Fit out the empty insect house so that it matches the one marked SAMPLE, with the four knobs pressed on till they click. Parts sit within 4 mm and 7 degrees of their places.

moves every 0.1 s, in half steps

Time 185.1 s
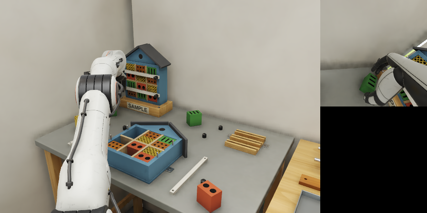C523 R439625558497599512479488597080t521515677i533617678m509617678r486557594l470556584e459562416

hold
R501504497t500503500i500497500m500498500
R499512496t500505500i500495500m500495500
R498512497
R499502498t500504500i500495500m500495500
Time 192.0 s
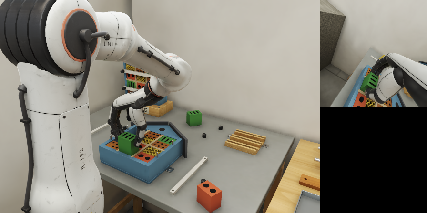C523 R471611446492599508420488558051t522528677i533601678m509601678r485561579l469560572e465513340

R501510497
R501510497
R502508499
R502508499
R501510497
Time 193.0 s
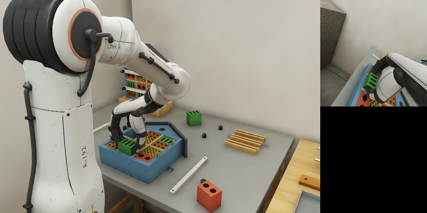C523 R471617446492599508420488558051t522528677i533601678m509601678r485561579l469560572e466513342

R502506499
hold
R501500497
hold
Ri500493499
Rt500507499i500497500m500497499
Rt500499500i499500500m500500501
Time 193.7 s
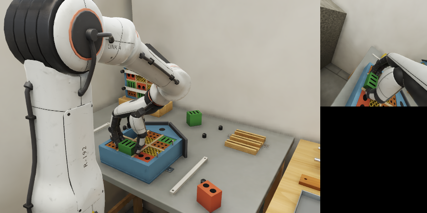C523 R471618446492599508419488558052t522529677i534601678m509602678r485561579l469560572e466513342

Ri499501500m500501500
Rt500498500i500501500m500501500
Rt500498500i500502500m500502499
Rt500496500i500503500m500503500
Rt500491500i500508500m500508500r500499502l500500503
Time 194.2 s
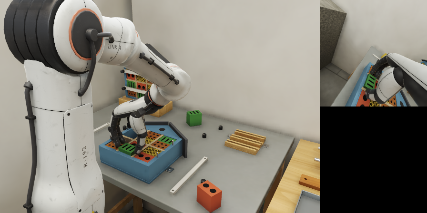C523 R471618446492599508419488558056t521527676i533604678m509605678r485561579l469560572e466513342

Rt500491500r500497509l501497507
Rt500491500r500498506l502495507
Rr500499504l501497507
Rt500495500r501498505l500500504
Rl500501504
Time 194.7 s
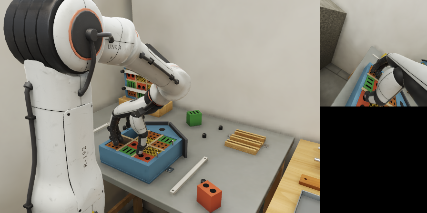C523 R471618446492599508420489558071t521519676i533611678m509612678r486558588l469556581e466513342

R501500497r500498504
R501498497t500498501r500500503
R503488501t500499501l501499501
R505474504t500500501r500501502
R516468520500506500500t500504500
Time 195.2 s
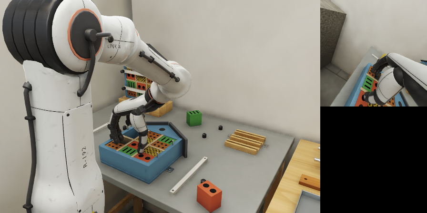C523 R472615446492599509419488558073t521517677i533611678m509612678r486556593l470556584e466513341

R534472543497512499500
R552482566497516499500
R564488585499518498500t500502500
R571490594498520497500
R572494596498522497500
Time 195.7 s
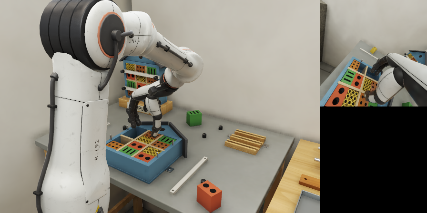C523 R486610465494600506429491570069t522521677i533611678m509612678r486557594l470555585e473516356

R572496596499524496500
R573498598501524494500
R573498598502522496500
R574498599501522497500
R576498598499524496500
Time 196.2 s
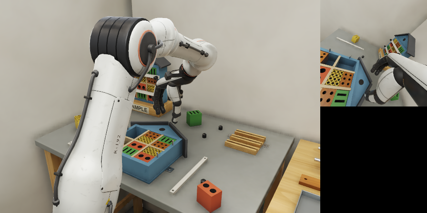C523 R505610489496600503443495582069t522521677i533611678m509612678r486557594l470555585e485526376

R575500597501524494500
R570502593502522496500
R566504588502520496500
R561506580501518497500
R550510567502516496500
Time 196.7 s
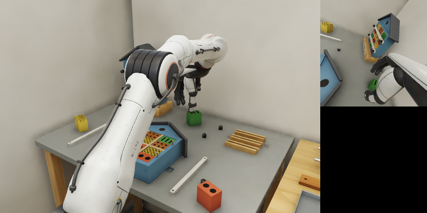C523 R526612517498600499462500593069t522521677i533611678m509612678r486557594l470555585e496546397

R544514557502514496500
R531520542503510498500
R520528525503506498500
R508524512
R502512503
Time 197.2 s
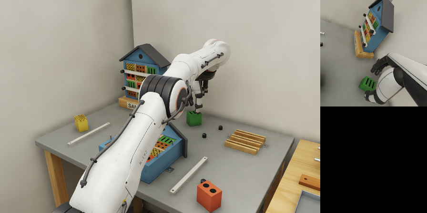C523 R534618527499600499470500595069t522521677i533611678m509612678r486557594l470555585e500561406

R499502498502500499500
R501500497
hold
hold
hold
hold
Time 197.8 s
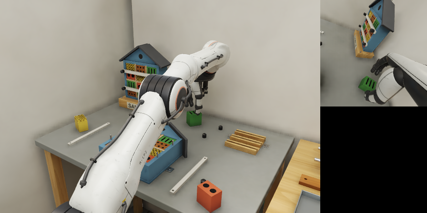C523 R534619527500600500470500595069t522521677i533611678m509612678r486557594l470555585e500561406

hold
R498496497
hold
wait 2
R499508496t500503500i500496500m500496500
R497520495t500505500i500495500m500495500
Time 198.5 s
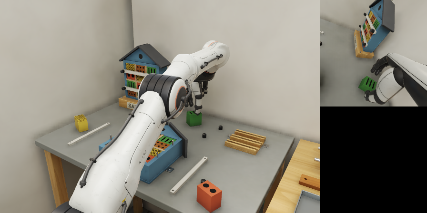C523 R534620527500600500470500595068t522522677i533611678m509611678r486557594l470555585e500560406

R498528497i500495500m500495500
R499528498t500505500i500494500m500495500
R499524496t500505500i500494500m500495500
R499514496i500494500m500495500
R501502497503500501500t500505500i500494500m500495500
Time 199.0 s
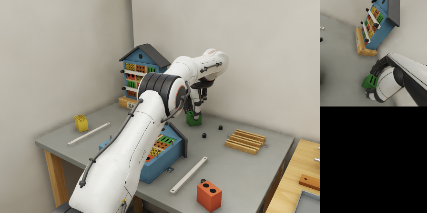C523 R533627527500600500470500595051t522529677i533601678m509602678r486557594l470555585e500559405

Rt499505500i500494500m500495500
R501498497t499505500i500494500m500495500
Rt500506500i500494500m500495500
Rt500506500i500494500m500495500
Rt500502500i500499500m500495500
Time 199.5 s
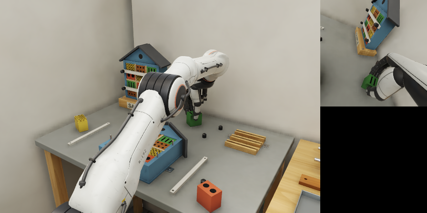C523 R533627527500600501470499595037t521535677i534593679m509595678r486557594l470555585e500559405

Rt500503499i500497499m500499499
Rt501509498i500495499m500497499r500501498l500500499
R501494497t501515496i499492498m500495498r500500496l501500496
R498478497t502518496i499491498m500493498r500500496
R497456495r500500496l501501496
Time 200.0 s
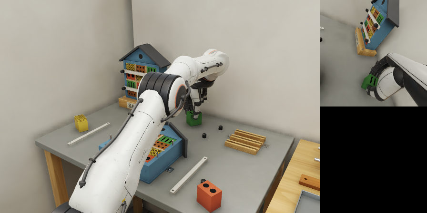C523 R533625527499600501470499595035t521537677i534592679m509594678r486557590l470555581e500559405

R489430488500504500500i499490497m499492497r500500496l501501496
R478412478500508500500r500500496
R465420466500514500500r500501496l500501497
R453436455499518498500t502517496r499501496l500501497
R444448449499520498500
